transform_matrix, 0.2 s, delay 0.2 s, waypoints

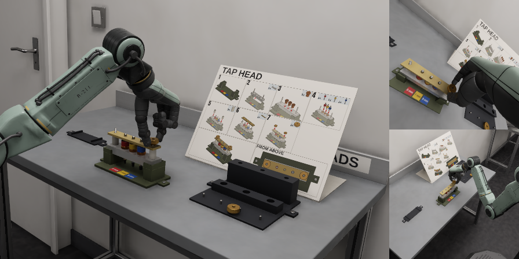R 591 -81 117, 0 1 -100, 99 11 0, 13, tips 18 34 149, 21 79 150, 8 54 84, -14 49 75. Camera -70 -858 453, 69 66 -29, 71 -71 6
matrix: -0.114 0.993 0.001 0.591 0.993 0.114 0.007 -0.081 0.007 0.002 -1.000 0.117; gripper: 0.013; thumb: 0.018 0.034 0.149; index: 0.021 0.079 0.150; middle: 0.008 0.054 0.084; ring: -0.014 0.049 0.075

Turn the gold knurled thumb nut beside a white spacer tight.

matrix: -0.105 0.994 0.001 0.591 0.994 0.105 0.006 -0.081 0.006 0.001 -1.000 0.117; gripper: 0.016; thumb: 0.013 0.033 0.149; index: 0.026 0.081 0.150; middle: 0.008 0.054 0.083
